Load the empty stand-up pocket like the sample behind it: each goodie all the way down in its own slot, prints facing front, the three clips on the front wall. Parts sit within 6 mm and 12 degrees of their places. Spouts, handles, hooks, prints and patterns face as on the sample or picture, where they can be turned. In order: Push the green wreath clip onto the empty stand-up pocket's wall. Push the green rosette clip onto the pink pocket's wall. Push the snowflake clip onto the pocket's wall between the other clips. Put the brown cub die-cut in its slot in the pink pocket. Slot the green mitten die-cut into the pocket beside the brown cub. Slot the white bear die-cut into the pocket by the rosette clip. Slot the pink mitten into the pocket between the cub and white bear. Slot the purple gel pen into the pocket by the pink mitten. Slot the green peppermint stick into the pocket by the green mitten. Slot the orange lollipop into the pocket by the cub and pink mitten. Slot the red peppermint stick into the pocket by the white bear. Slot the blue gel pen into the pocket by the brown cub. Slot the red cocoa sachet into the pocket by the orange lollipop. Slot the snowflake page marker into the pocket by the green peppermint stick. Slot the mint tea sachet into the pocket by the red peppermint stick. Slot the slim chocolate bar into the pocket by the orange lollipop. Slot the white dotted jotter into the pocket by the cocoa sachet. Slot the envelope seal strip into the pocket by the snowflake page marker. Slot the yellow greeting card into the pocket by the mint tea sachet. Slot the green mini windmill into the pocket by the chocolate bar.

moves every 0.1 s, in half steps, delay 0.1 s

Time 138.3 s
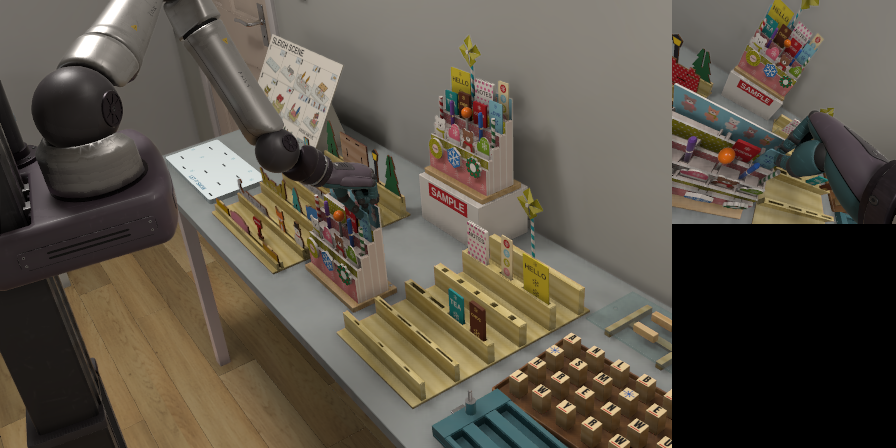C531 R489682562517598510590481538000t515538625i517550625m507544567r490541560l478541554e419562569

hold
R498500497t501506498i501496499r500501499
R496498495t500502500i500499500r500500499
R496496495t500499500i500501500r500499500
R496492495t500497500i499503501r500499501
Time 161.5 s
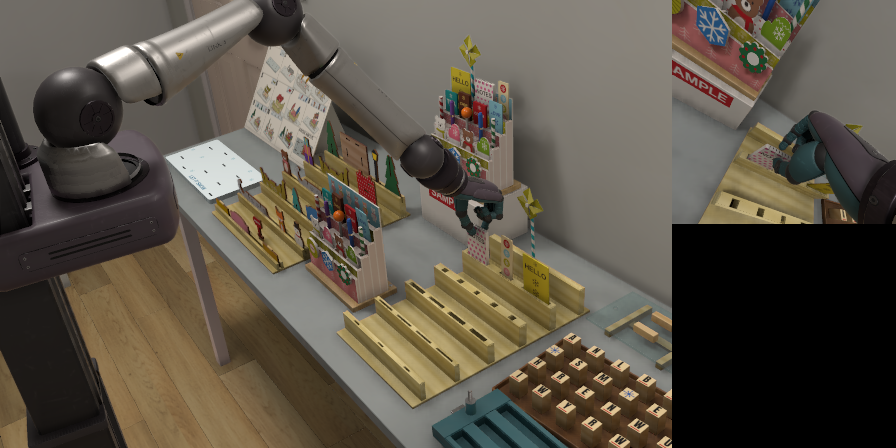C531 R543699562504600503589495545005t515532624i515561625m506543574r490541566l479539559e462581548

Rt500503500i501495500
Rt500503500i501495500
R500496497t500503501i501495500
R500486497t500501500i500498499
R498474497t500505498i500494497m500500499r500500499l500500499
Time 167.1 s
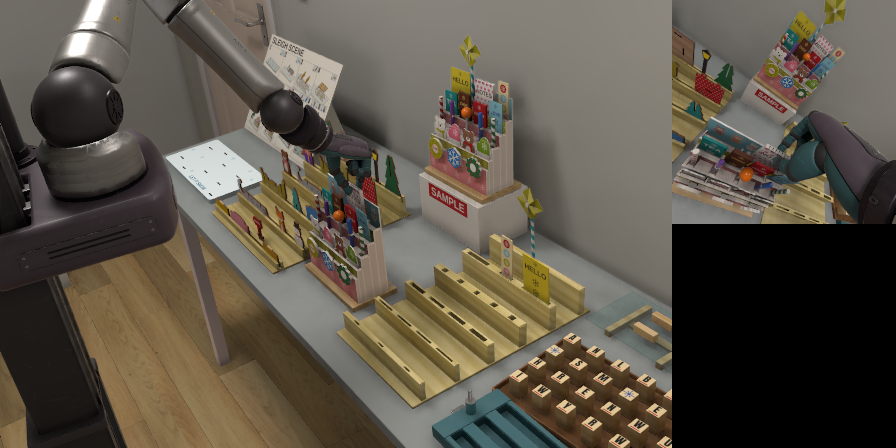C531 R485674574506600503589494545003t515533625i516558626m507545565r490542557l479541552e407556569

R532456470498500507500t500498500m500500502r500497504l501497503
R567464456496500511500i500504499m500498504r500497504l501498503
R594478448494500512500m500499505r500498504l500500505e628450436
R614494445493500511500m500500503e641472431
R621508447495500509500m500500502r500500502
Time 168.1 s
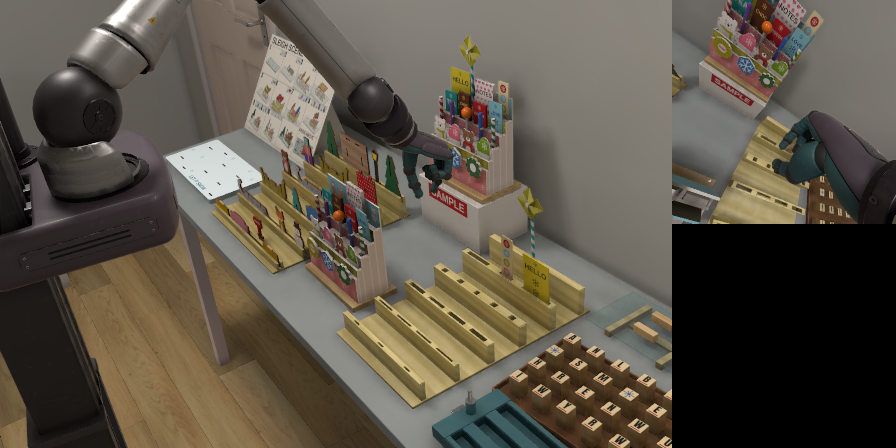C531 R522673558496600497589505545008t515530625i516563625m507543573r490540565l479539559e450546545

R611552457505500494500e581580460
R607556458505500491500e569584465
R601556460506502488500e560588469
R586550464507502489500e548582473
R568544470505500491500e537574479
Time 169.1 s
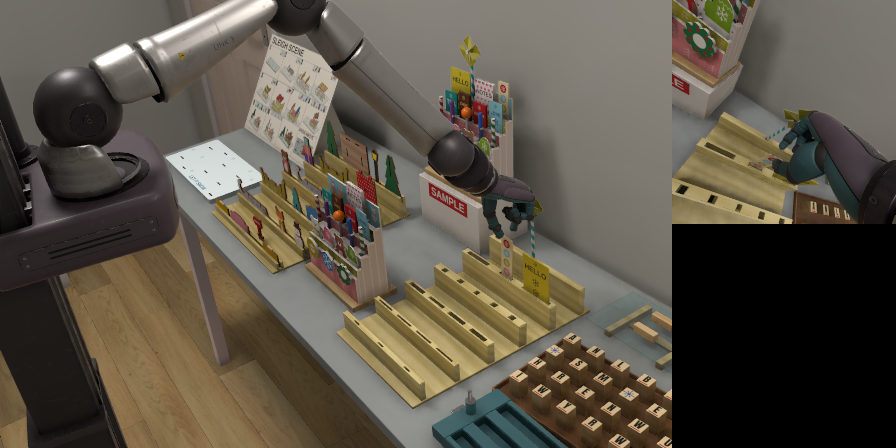C531 R554691546504600502589495545007t515530625i516562625m507543574r490540566l479539560e472573532

hold
hold
R499516493
R500530490t500506500i500496500
R500534490
R501524494i500496500
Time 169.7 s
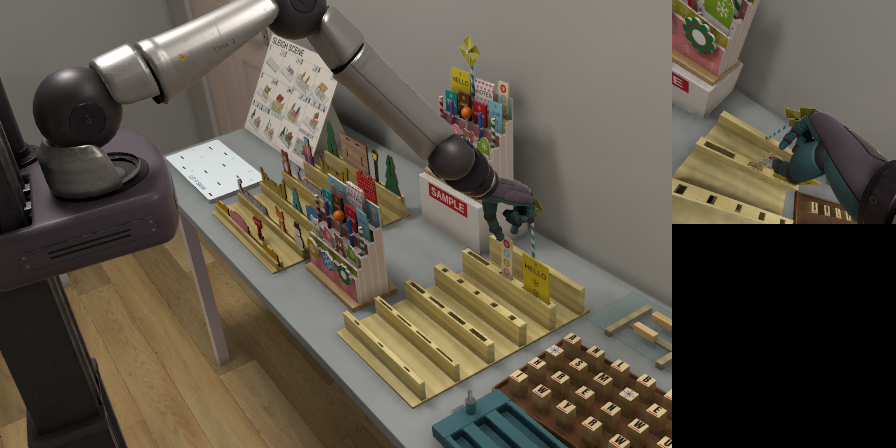C531 R554694546504600502589495545006t515531625i516562625m507543574r490540566l479539560e473575532

R498512497t500505500i500496500
Rt500505500i501496500
Rt500505500i501495500
Rt500505500i501495500
R499488498t500502500
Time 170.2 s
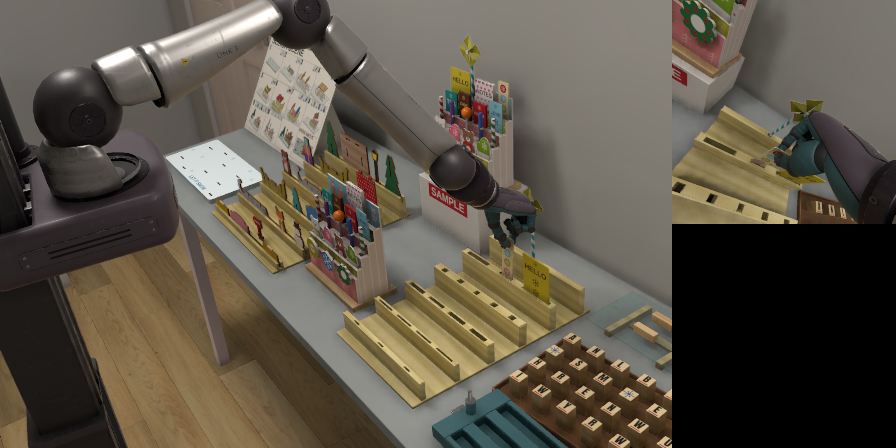C531 R554697545505600502589495545000t515540625i516555626m507543574r490540566l479539560e473578532

R499474498t500505498i500496498l500500499
R499452498t501507497i501495497m500500497r500500497l500500497
R493434498t501509497i501494498
R471420505502500499500m500500497r500500497e472428516
R444412513504500495500t501507498i501493498m500500497r500500497l500500498e449418542
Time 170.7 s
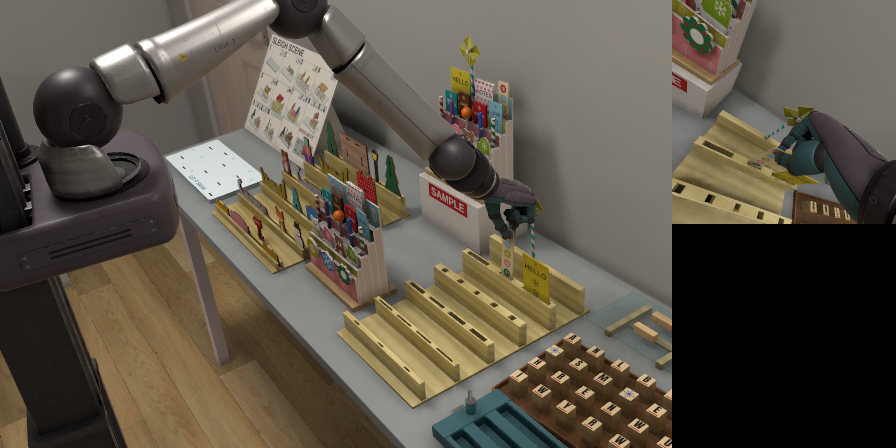C531 R554691545505600503589495545000t515542624i517555625m507543572r490540564l479539557e473572532

R416410522505500494500m500500497l500500498e428414561
R400410524504500492500
R392412528504500495500m500501498r499501498l500501498
R390414527502500496500
R390416527
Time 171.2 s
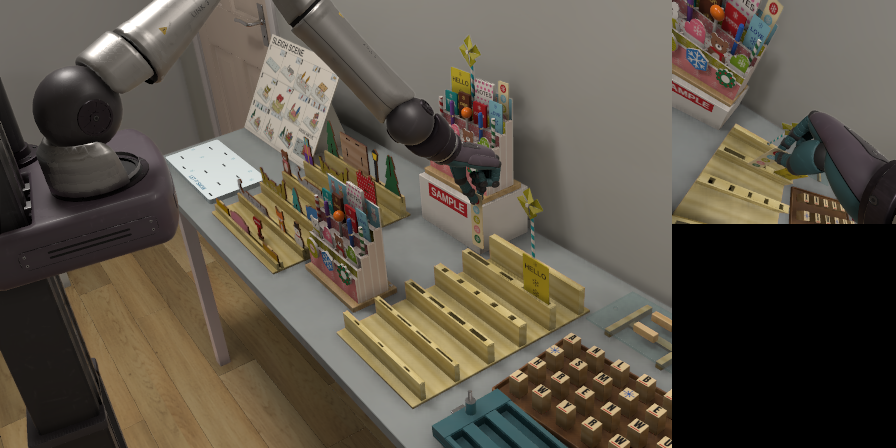C531 R538672550509599505589489545000t515542624i517554626m507544568r490540560l479540555e458554543

R388418529
R386420530500500503500e395414508
R385424531498500504500e393416499
R382434531496500505500
R384446529496500508500
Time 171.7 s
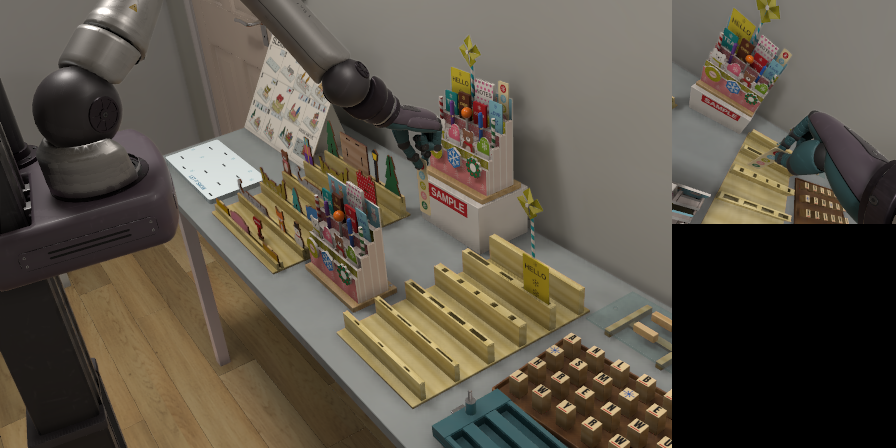C531 R515655556510599506589489544000t515542624i517554626m507544567r490541559l478540554e436536547

R394468526496500508500
R412486520
R438504515496500505500
R462512509
R480512503
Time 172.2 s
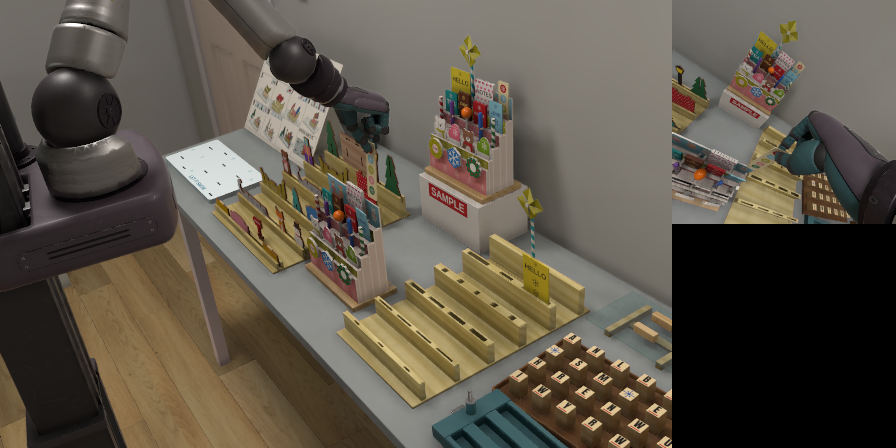C531 R494648562506600503589494544000t515542624i517554626m507544567r490541559l478540554e419526546

hold
hold
hold
hold
R498506497504506495500
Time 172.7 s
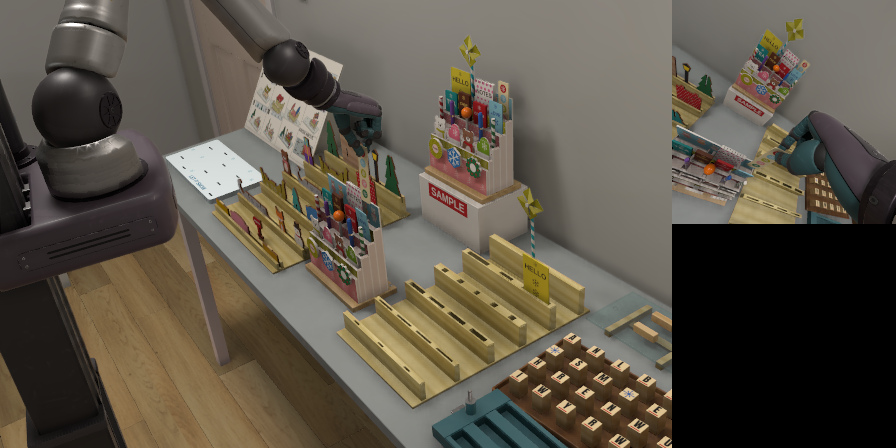C531 R492650562505600502589495545000t515542624i517554626m507544567r490541559l478540554e418526547

R495514496504510489500
R499532498504510489500
R505548504
R512560503e506574556
R511564501e511574550
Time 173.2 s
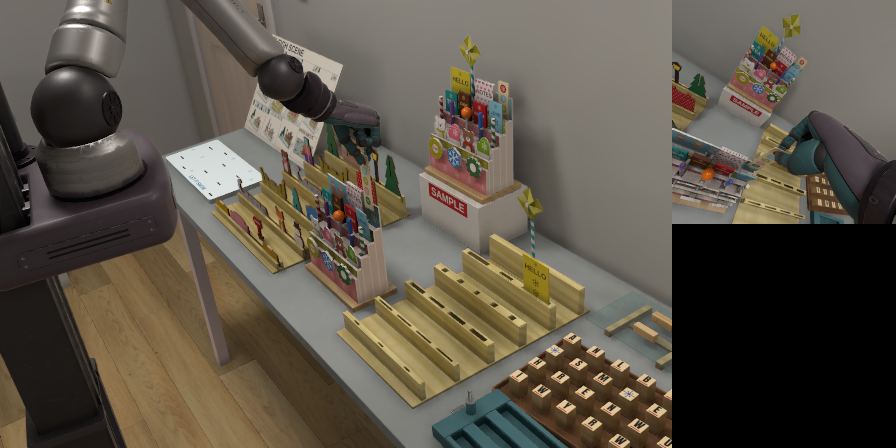C531 R492656563510599504591489540000t515542624i517554626m507544567r490541559l478540554e413534555

R504554499e505562539
R499540498e504546528
R498522497e502528516
Re501514507
hold
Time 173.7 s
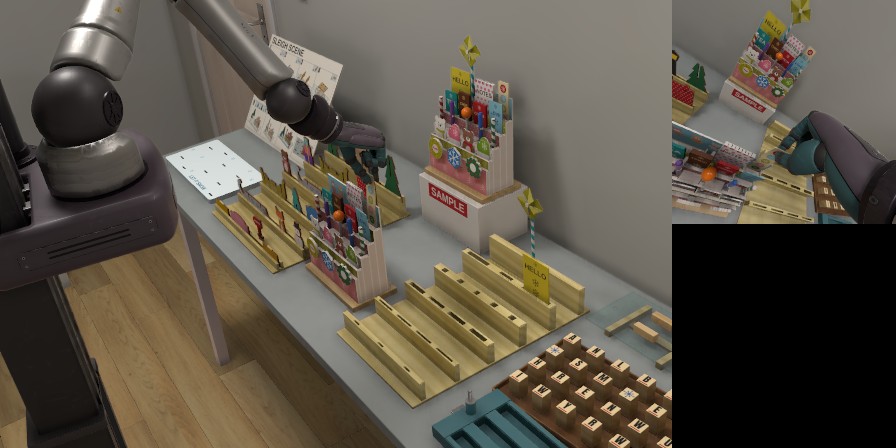C531 R493665563510599504591489540000t515542624i517554626m507544567r490541559l478540554e415546563

hold
hold
hold
R496522495
R496544495
R496552495
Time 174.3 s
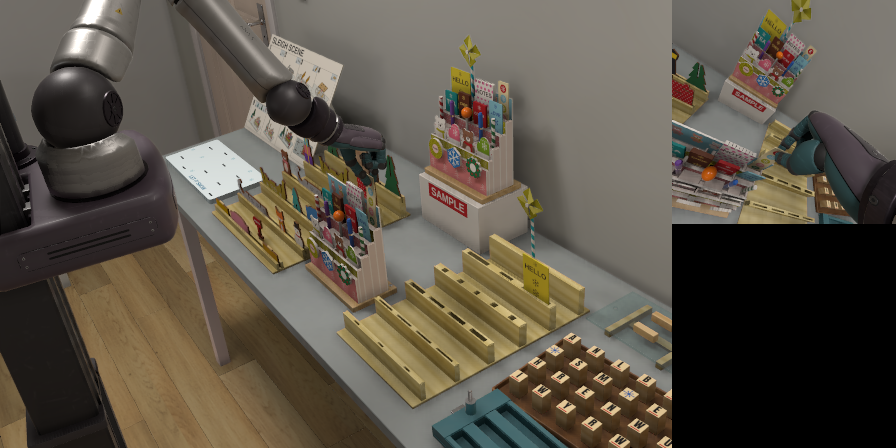C531 R493667563510599504591489540000t515542624i517554626m507544567r490541559l478540554e415547564

R498538497
R498520497
hold
hold
hold
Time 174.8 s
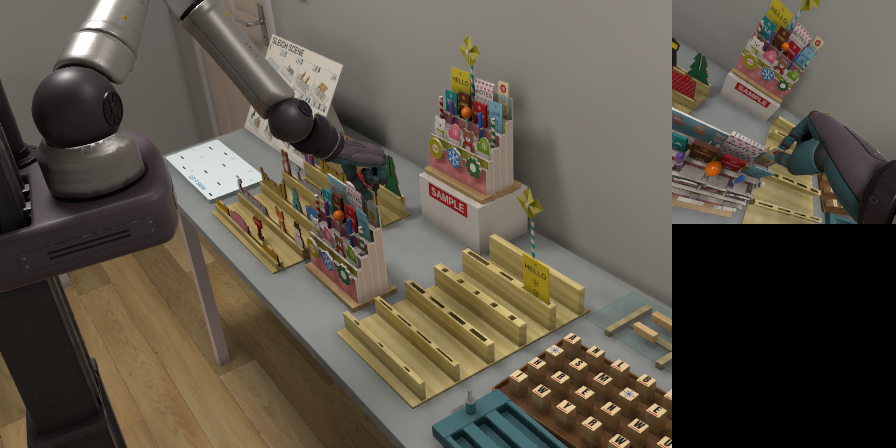C531 R493674563510599504591489540000t515542624i517554626m507544567r490541559l478540554e416555567

R498498497t501503499i501496499
Rt500499500i500499500
R496496495t500498500i500502500
R496492495t500496500i499504500
R494482495t500491500i499509500m500500502r500500502l500500501
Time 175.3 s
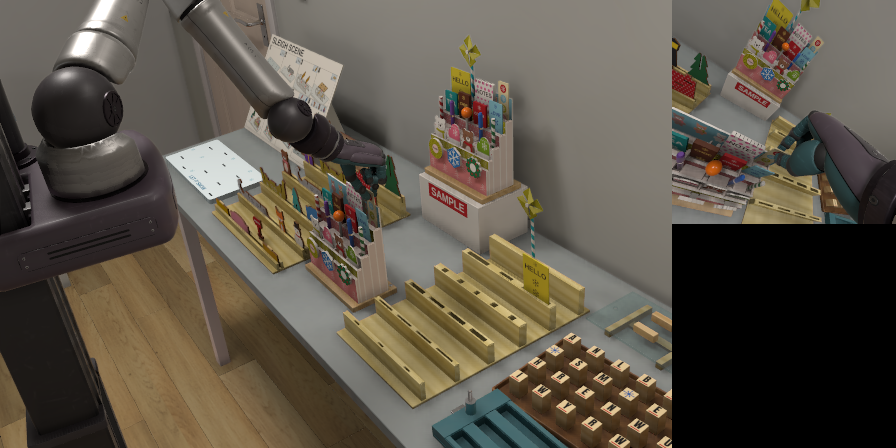C531 R492673563510599504591489540000t515540625i517555626m507544567r490541559l478540554e416554567

R497470492t500497500i499503500m500499503l500500502
R514460482500500503500t500494500i499504500m500498504r500500503l500500503
R537458469498500507500m500499504r500501503l500500502
R572474452494500512500r500500503l500500502
R600494443491498515500
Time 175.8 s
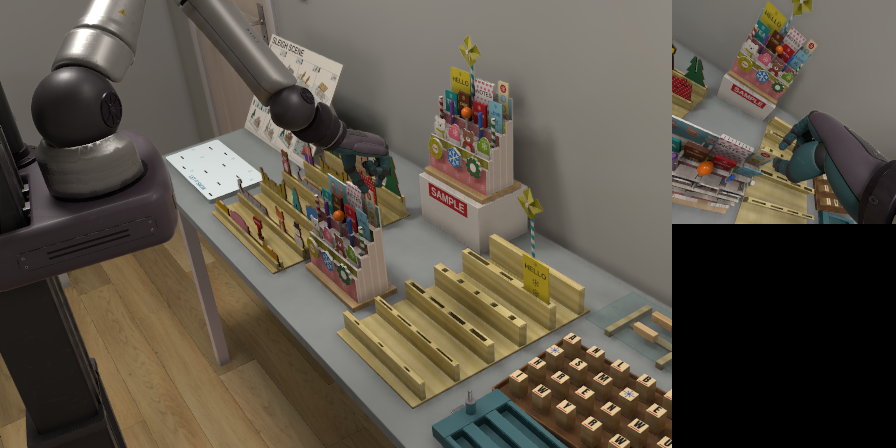C531 R495667560508600503591492540006t515532625i515562626m507543572r490541563l478540557e419548563

R617514439491498515500m499501502r500500502e649484412
R626526440493496513500r500500502l501500501e650502406
R624536442496498511500e641518404
R623542443496498508500r500499501e632536403
R620546443498498504500l500499501e618548404
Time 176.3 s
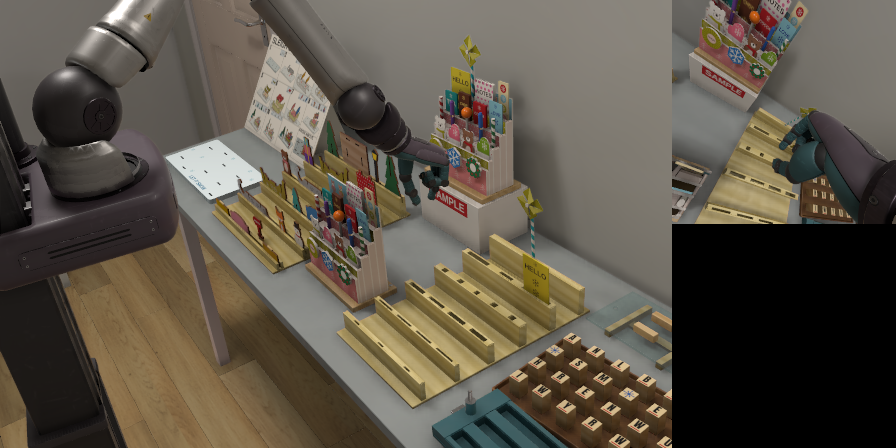C531 R520672548497600497591503542007t515531625i515563626m506544574r490541566l478540558e448544545

R618548444e604558409
R618550444503498498500e592572419
R617552445505496494500e579582432
R612554446507496492500l501500500e569594442
R606552448507496489500
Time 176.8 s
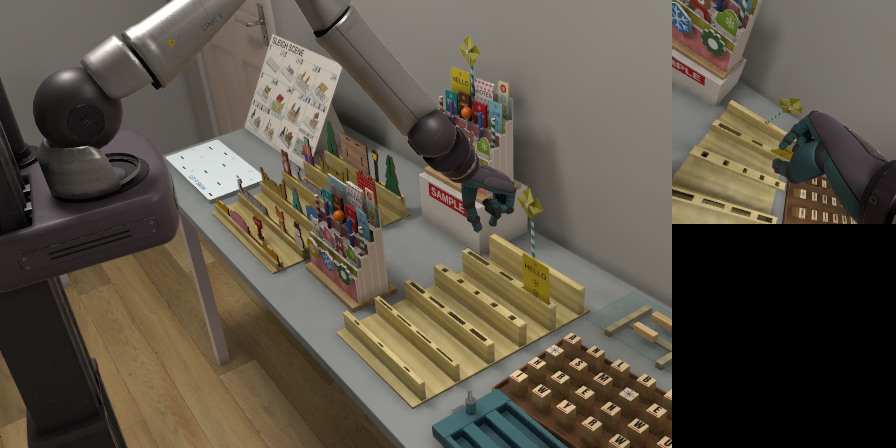C531 R545682537498600498590503543007t515531625i515563626m506544574r490540566l478539559e470556526

R591548455507498489500
R575540462507498489500
R552532475
R533522484502500493500
R517512492
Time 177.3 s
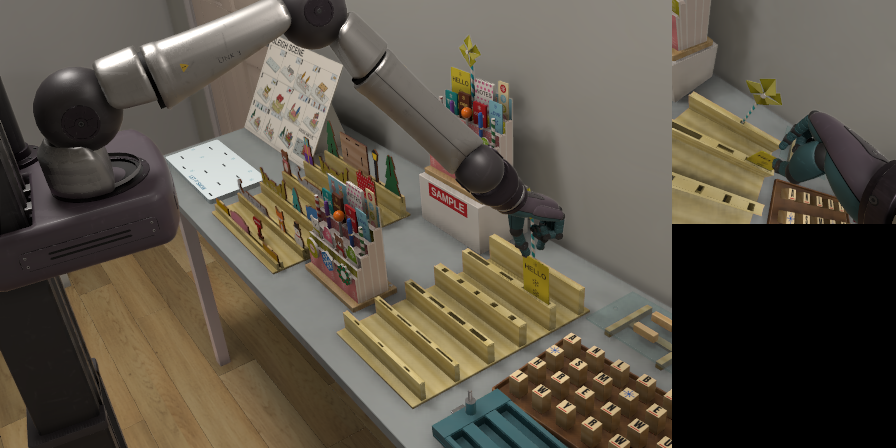C531 R563692529503600502589496545007t515531625i515563626m506544574r490540566l479539559e480574517

R506504498500500497500
R499500498
hold
hold
hold
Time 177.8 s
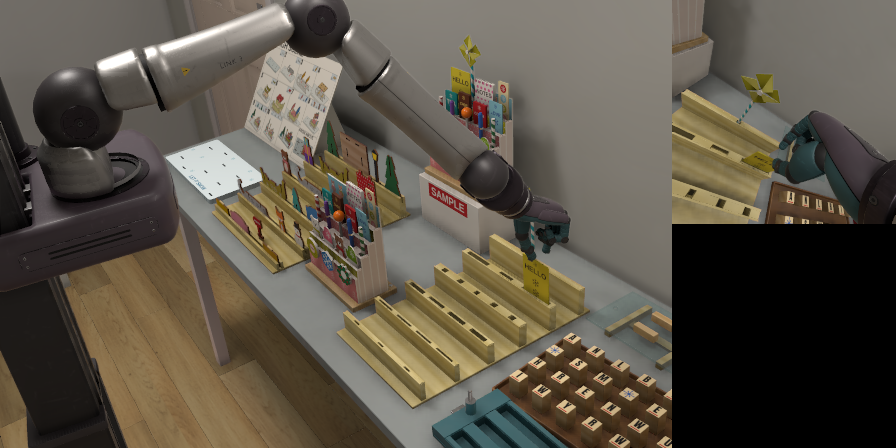C531 R564693528505600502589495545007t515531625i515563626m506544574r490540566l479539559e481577516

R494514495
R488528491
R488532491
R494522495502500499500t500506500i501493500
R496512498
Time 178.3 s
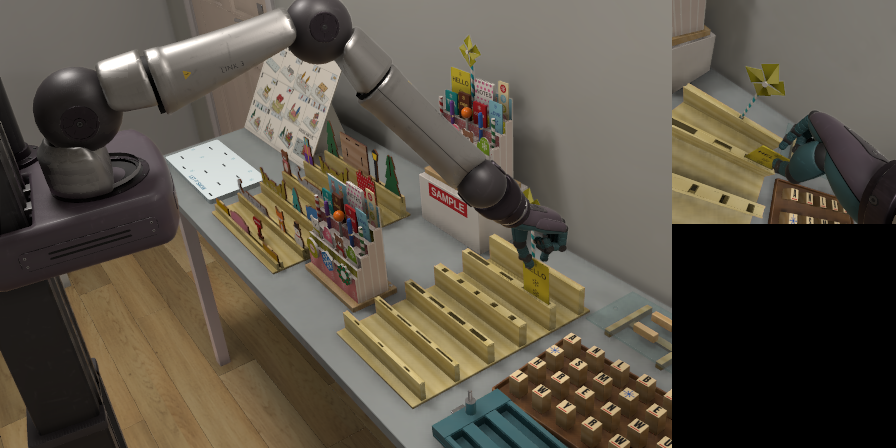C531 R563697527505600502589495545007t515531625i515562626m506544574r490540566l479539559e481579515

Rt500506500i501493500
Rt500505500i501493499
R499500498t500505500
Rt500505500
R499498498t500504499i500496499r500500499
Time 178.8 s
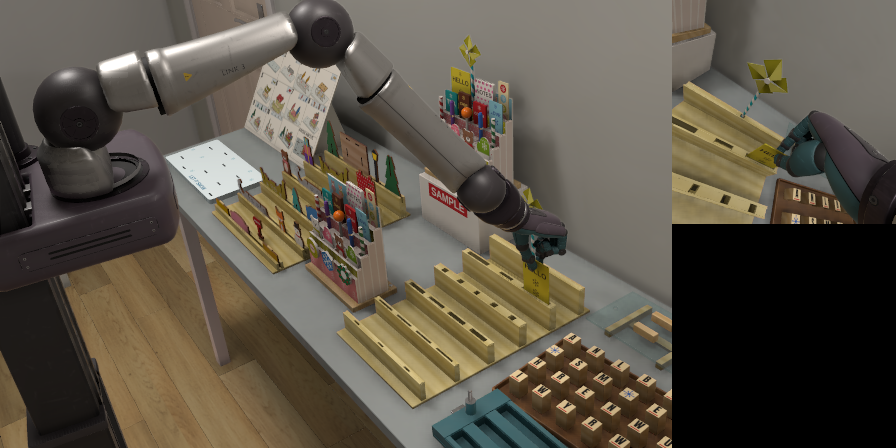C531 R563698527505600503589494545000t515539625i517553626m506544574r490540566l479539559e481580515

R496488498t501505498i501493498m500500497r500500497l500500498
R496474498
R497452500t501507497i502492497m501500497r500500497l500500497
R494436502i501493498m501500497r500500497
R472426516m500500497r500500497l501501498
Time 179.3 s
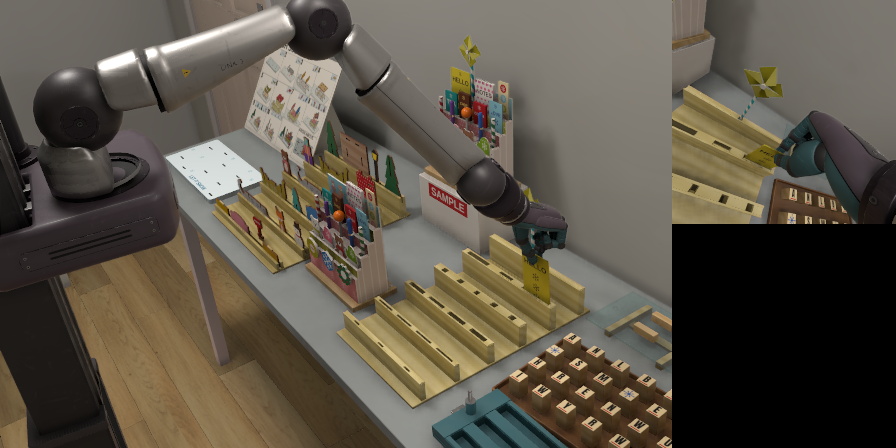C531 R563694527505600503589494545000t515539625i517552626m506544571r490540563l479540557e481577515

R446424534500500497500
R420426554502500496500m500500497r500501498l500501498
R406432565504500495500e439416575
R400438570504500495500
R398442574
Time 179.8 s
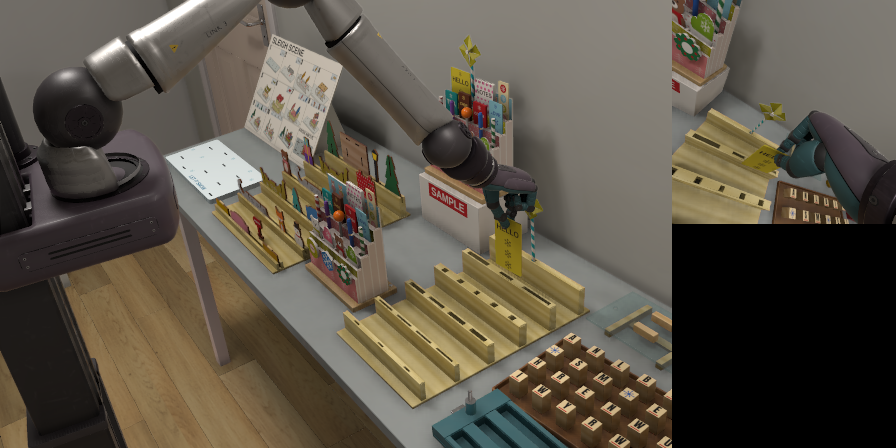C531 R551678537508600504589491544000t515539624i517551626m506544567r490541560l478541554e474560523

R399444576502500496500
R399444576t501508498r500501499
R399446576
R399446576502500499500e401450562
R399448576
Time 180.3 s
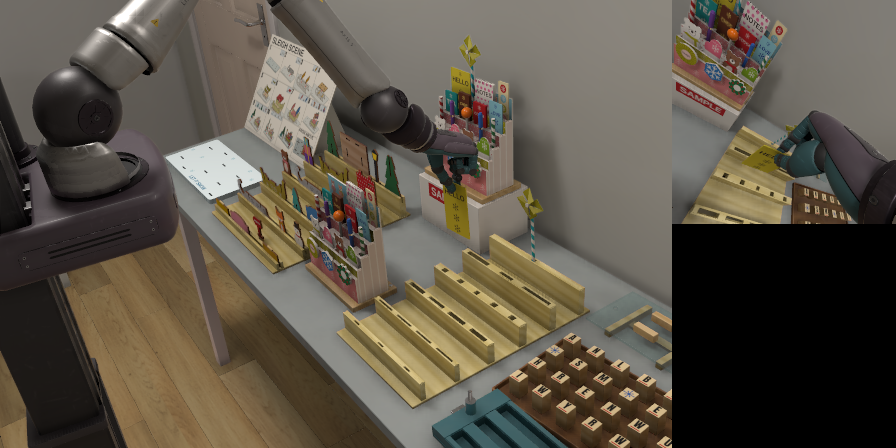C531 R530667553510599506589488544000t515539625i517551626m507544566r490541559l478541554e455546539

R398450574
R398448574
R398450574500500503500
R398450574
R396452575498500504500
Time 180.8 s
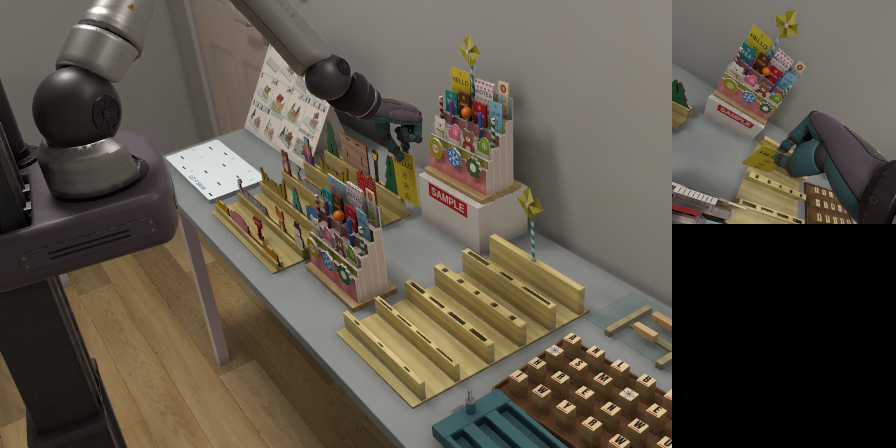C531 R508656569510599506589488544000t515539625i517551626m507544566r490541559l478541554e433536549

R395452574498500504500
R392456573496500505500
R393464568496500505500
R395474564496500505500
R412496553
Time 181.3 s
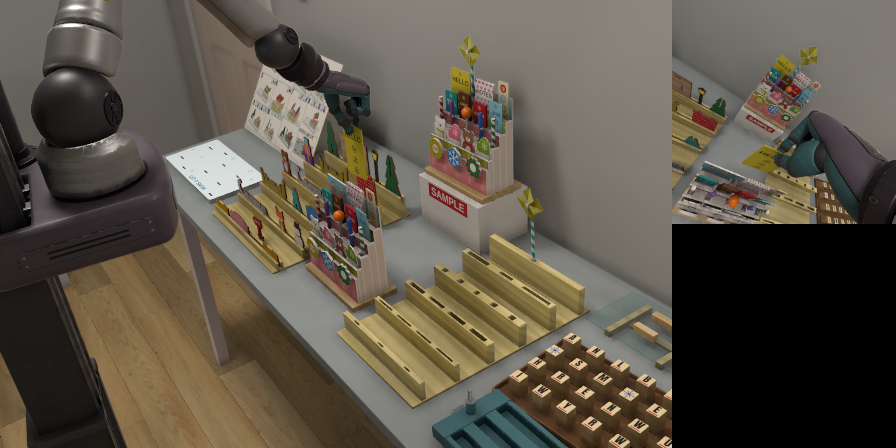C531 R486647585507600504589492544000t515539625i517551626m507544566r490541559l478541554e410528551

R429516540498500504500
R457530523
R479528512
R493520501
hold
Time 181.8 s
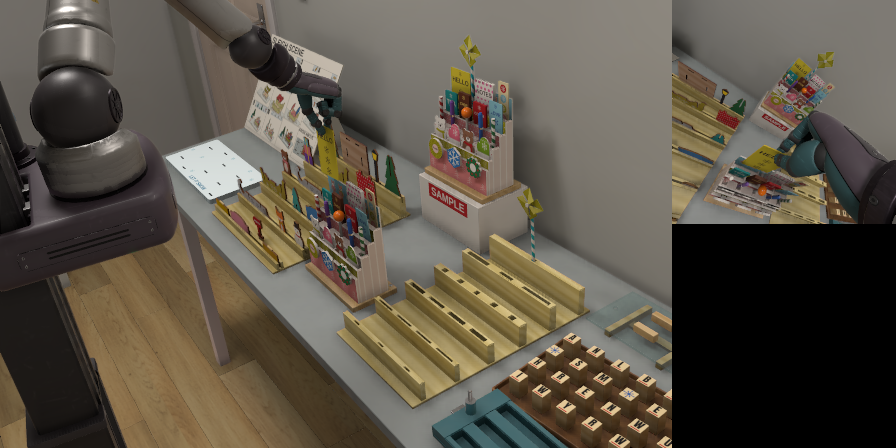C531 R474651592505600503590494544000t515539625i517551626m507544566r490541559l478541554e398531554

hold
hold
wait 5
R501502494503506498500
R502510496506512495500
R506530498508512494500
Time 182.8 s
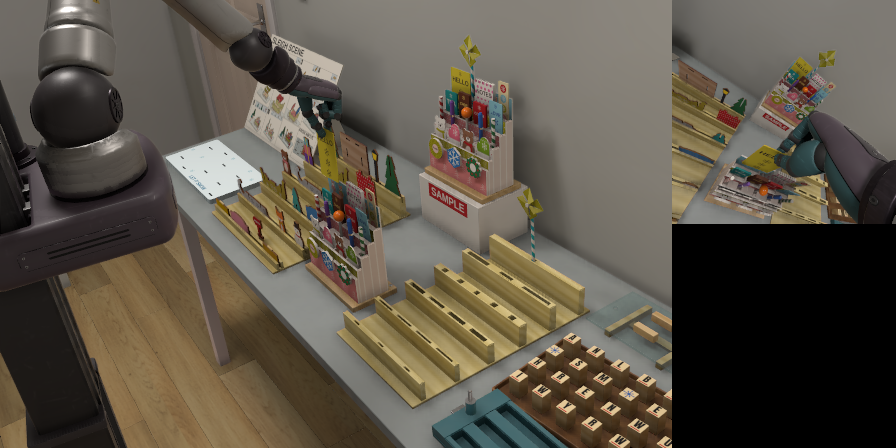C531 R474652592505600503590494544000t515539625i517551626m507544566r490541559l478541554e398532555

R508548504
R510560503
R508562501
R504554499
R500540497e500538523
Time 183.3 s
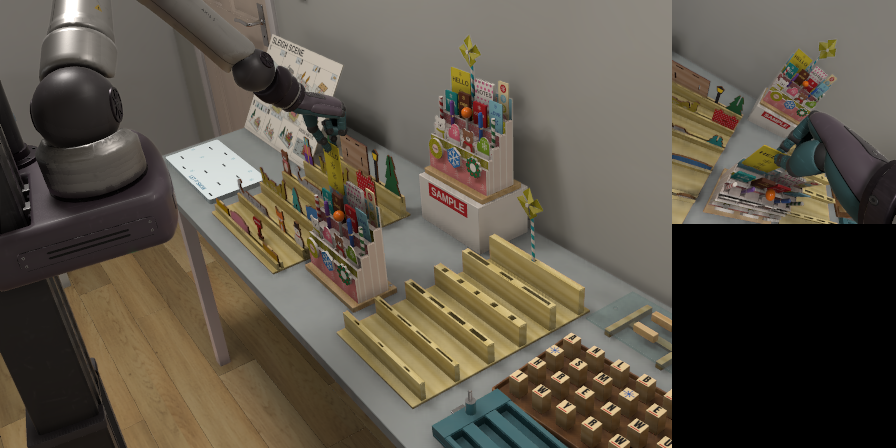C531 R476661593508599506592490539000t515539625i517551626m507544566r490541559l478541554e395543563

R499524496e498526514
Re498514507
hold
hold
hold
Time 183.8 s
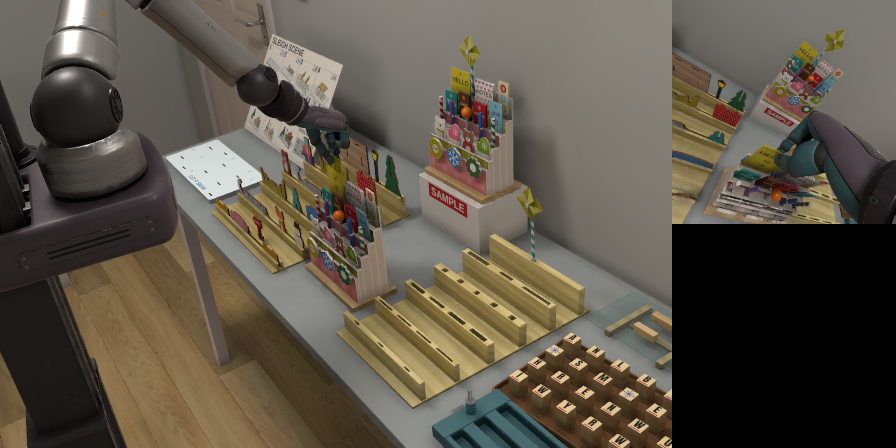C531 R477667593508599506592490539000t515539625i517551626m507544566r490541559l478541554e396548566

R496522498
R495542496
R495550496
R496538495
hold
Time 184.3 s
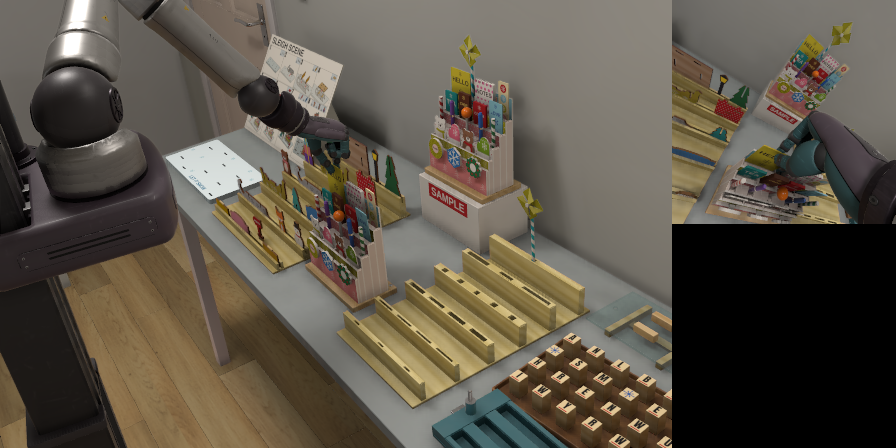C531 R476673593508599506592490539000t515539625i517551626m507544566r490541559l478541554e395553568

R499506496
hold
hold
R498498497t501504499i501497499
Rt499500500i500501500
R496494495t500498500i500502500
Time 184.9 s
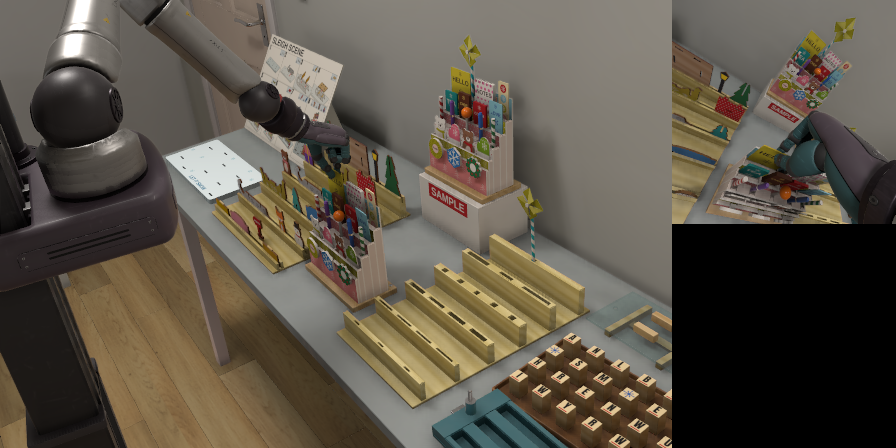C531 R476675592508599506592490539000t515539625i517551626m507544566r490541559l478541554e395556570

R496490495t500496500i499505501
R496480495t500492499i498513500m500500502r500500502l500500501
R498472491t500502499i499505500m500500504l500500502
R519466482498500504500t500495500i499509499m500500504r500500503
R547464469496498508500t500498500m500499503r500500503l500500502
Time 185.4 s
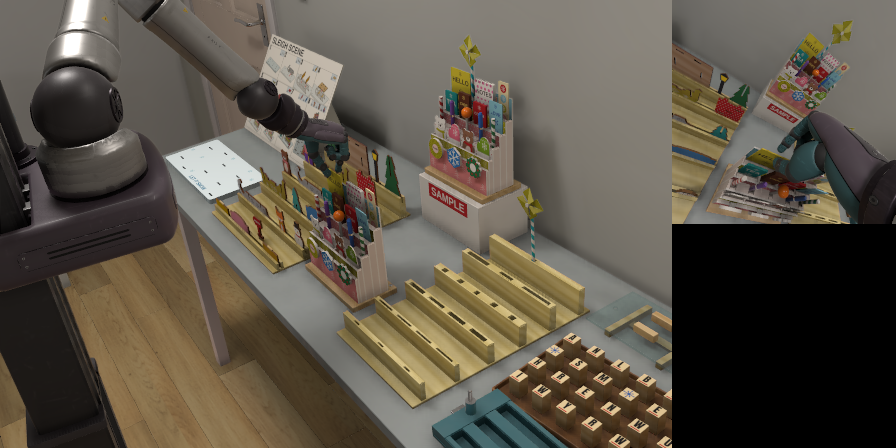C531 R476673592508599506592490539004t515532624i516558626m507544568r490541560l478541555e395553568

R583466456493498511500m500499503
R609470448493498513500m500500502r500500502l500500502
R625472446493498513500m500500502r500500502
R631474444494498512500
R632476446495496509500
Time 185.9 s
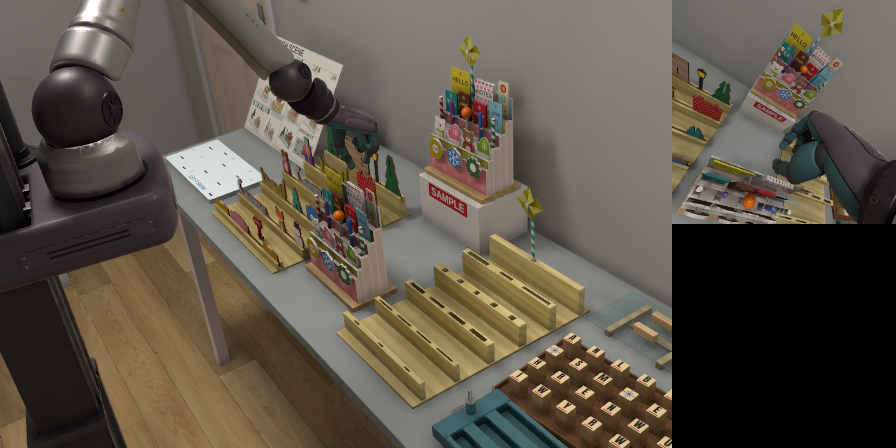C531 R492666584501600502592499540008t515530624i515563625m507543573r490541564l478541557e420541559

R632480448495496506500r500499501l500499501
R633486450496496505500
R636492453m500500501r500499501l501499501
R636500450500498500500l501499501
R636508450500498497500
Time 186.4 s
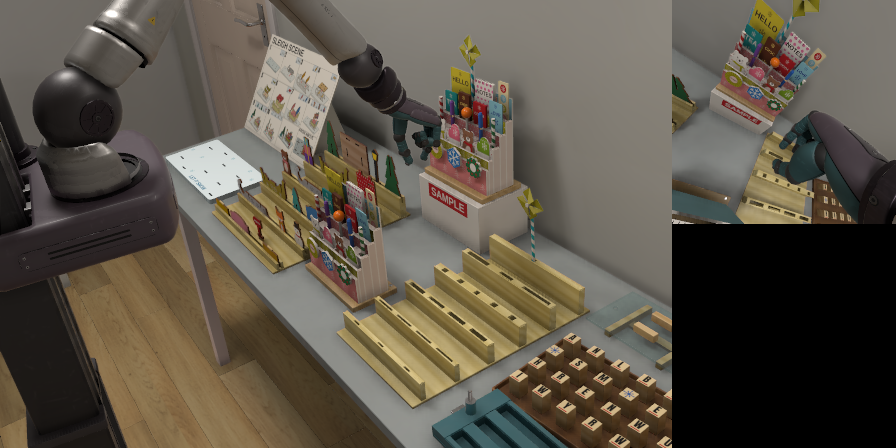C531 R520663574495600498590505542008t515530624i515563625m507543574r490540566l478540559e453539535

R632512448504498495500
R629516448505498494500e590572400
R627518445505498491500e579578403
R620520445505498491500
R605518449505498491500
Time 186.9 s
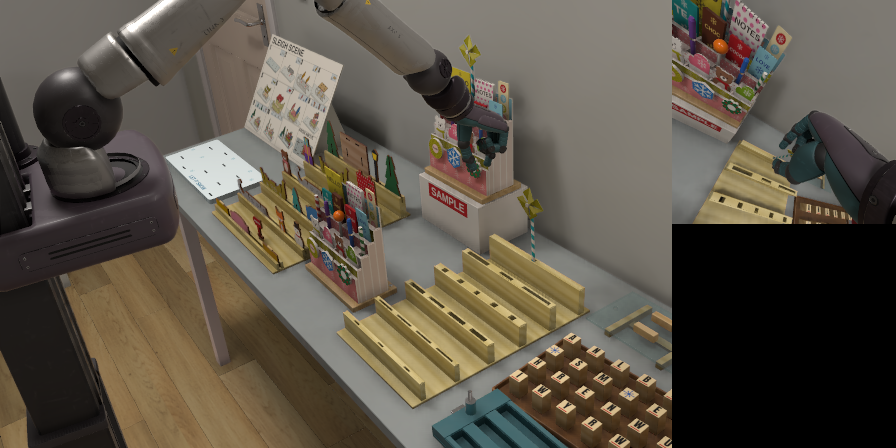C531 R548666564498600499590502544008t515530624i515563625m507543574r490540566l479539559e473551515

R584516458505498491500
R560512469504498492500
R537510479
R517506489502500496500
R506502495
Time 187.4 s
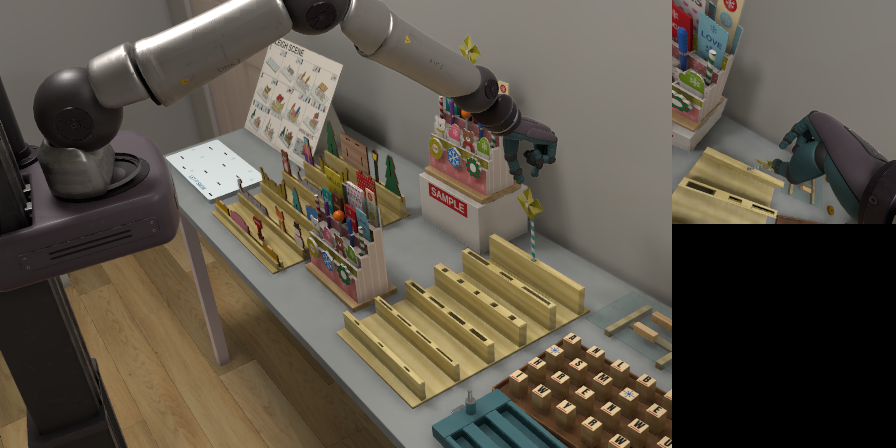C531 R566669556503600502589496545008t515530624i515563625m507543574r490540566l479539559e481565502

hold
hold
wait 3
R497498500
R496498501
hold
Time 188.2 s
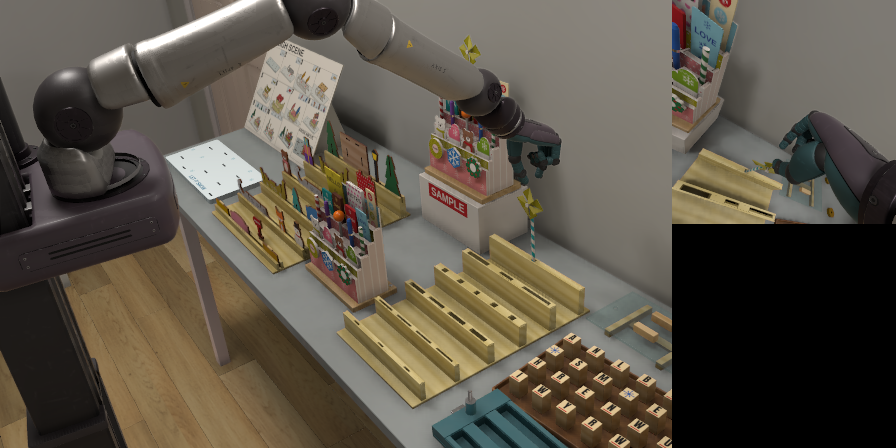C531 R567670556504600502589495545008t515530624i515563625m507543574r490540566l479539559e482566502

hold
hold
R490518490
R485538484t500505500i500495500
R484546482
R490534490t500505500i500495500
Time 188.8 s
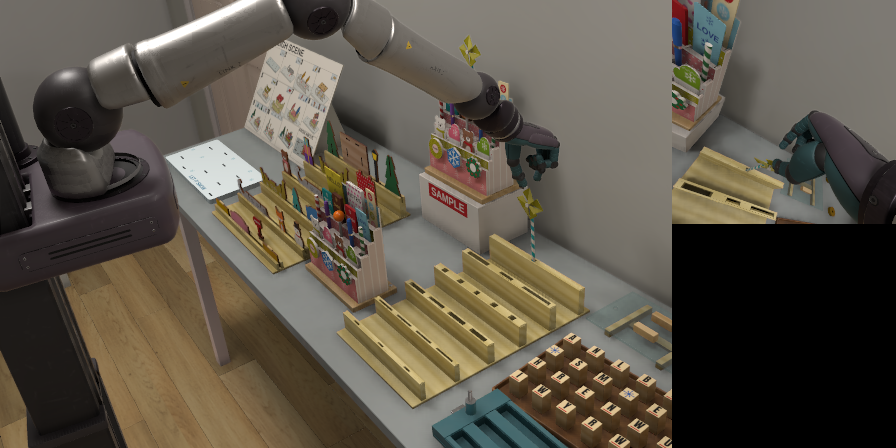C531 R566672555504600502589495545007t515531625i515562625m507543574r490540566l479539559e482566502

R496516495t501505500i501495500
Rt500505500i500495500
Rt500505500i501495500
Rt500505500i501495500
Rt500503499i500496499m500500499
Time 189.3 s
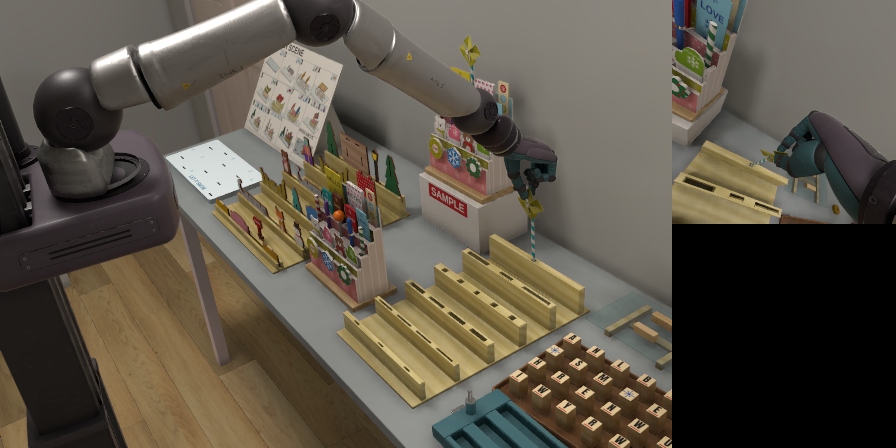C531 R565677554504600502589495545000t515539625i516554626m507543574r490540566l479539559e482568503

Rt501506498i501493498m500500497r500500498l500501498
R497488500r500500497l501500497
R497474500t500507498i501493498m500500497
R497452500m500500497r500500497l500500498
R493436501m500500497r500500497l500500498
